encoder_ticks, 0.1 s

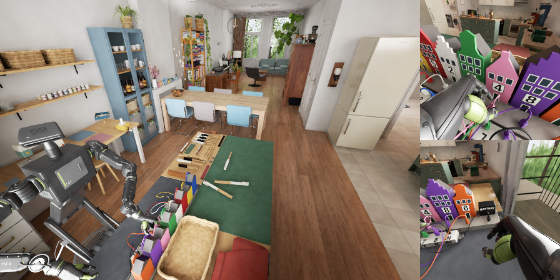R joints 94 76 -121 108 34 -21 111, 519 -330 114, 28 54 -79, 90 -44 1, 10, tips 15 29 124, 15 64 125, 6 43 74, -10 40 66, -22 39 59. L joints 68 1 -87 59 18 -59 131, 668 -73 80, 41 -49 -77, -77 -64 -1, 10, tips 15 -29 124, 15 -64 125, 6 -44 74, -10 -40 66, -21 -39 59. Torso joints 437. Base. Camera 1188 -545 1077, -27 82 -51, 95 30 -2
3115,2916,675,3271,2432,1806,3309,10,15,29,124,15,64,125,6,43,74,-10,40,66,-22,39,59,2818,2057,1059,2716,2251,1371,3540,10,15,-29,124,15,-64,125,6,-44,74,-10,-40,66,-21,-39,59,437,0,0,2048

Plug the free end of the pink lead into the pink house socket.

3115,2916,675,3271,2432,1806,3309,10,15,29,124,15,65,125,6,44,74,-10,40,66,-21,40,58,2818,2053,1059,2708,2251,1375,3539,5,15,-34,124,15,-60,125,6,-43,73,-10,-40,66,-21,-38,58,437,0,0,2048
